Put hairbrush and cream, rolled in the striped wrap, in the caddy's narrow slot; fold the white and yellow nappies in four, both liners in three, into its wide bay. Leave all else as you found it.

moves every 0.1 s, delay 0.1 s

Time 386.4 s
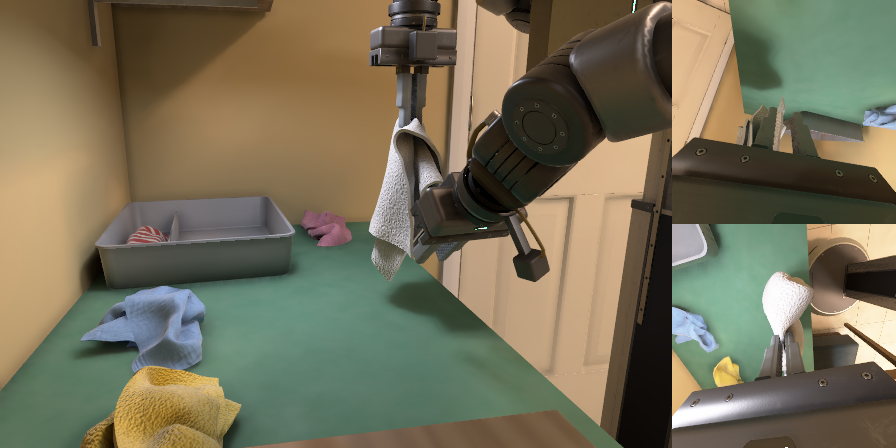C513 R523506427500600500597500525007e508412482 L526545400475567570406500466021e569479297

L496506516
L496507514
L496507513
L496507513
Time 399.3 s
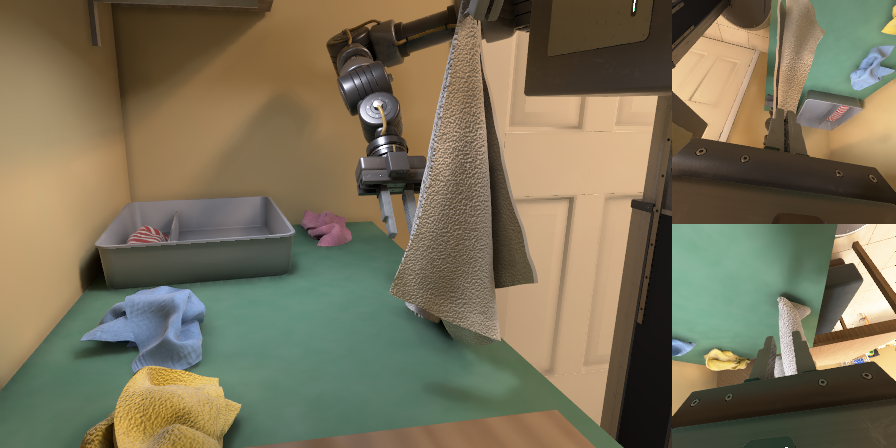C513 R522547430512577437598500518024e506471532 L533476380490582556402500481003e576428290

hold
hold
hold
hold
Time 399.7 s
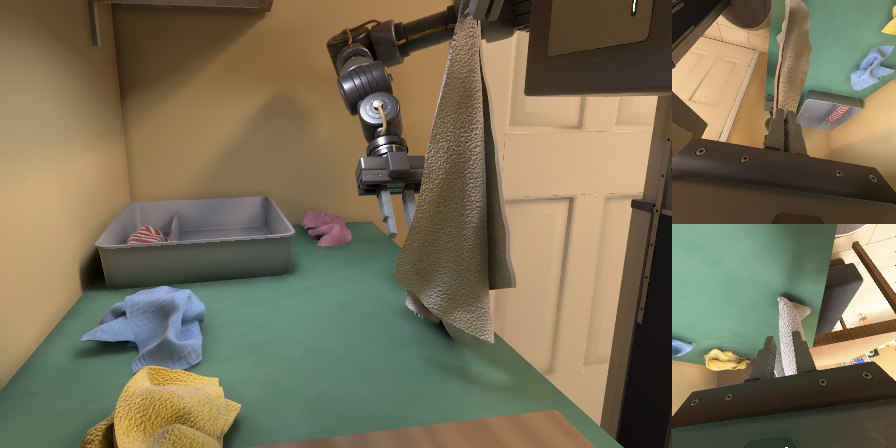C513 R522547430512577437598500518024e506471532 L533476380490582556402500481003e576428290

hold
hold
hold
hold
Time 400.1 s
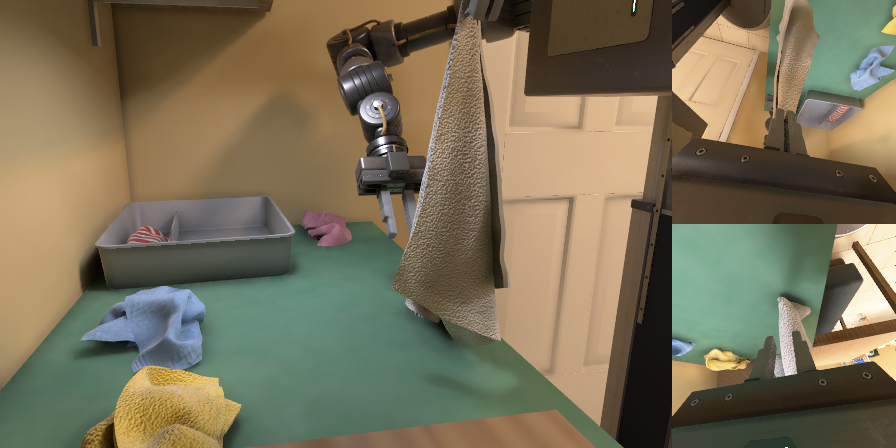C513 R522547430512577437598500518024e506471532 L533476380490582556402500481003e576428290

hold
hold
hold
hold
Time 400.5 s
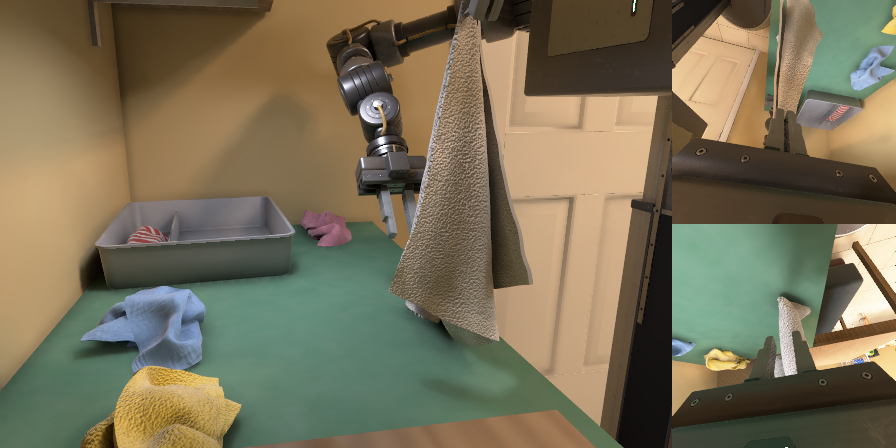C513 R522547430512577437598500518024e506471532 L533476380490582556402500481003e576428290

hold
hold
hold
hold
